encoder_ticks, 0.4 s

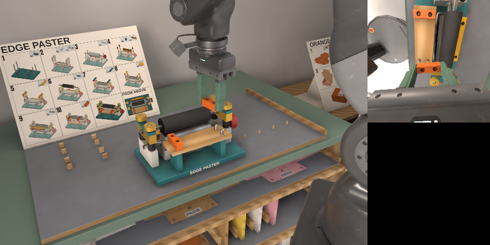R joints 15 26 103 0 51 -81, 423 -166 986, 0 0 -100, 91 -42 0, 49. Torso joints 486. Base. Camera 122 483 1319, 44 -76 -48, -87 -49 -4
2222,2344,3217,2052,2630,1131,49,486,0,0,2048

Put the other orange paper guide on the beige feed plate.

2237,2378,3272,2052,2541,1206,39,486,0,0,2048
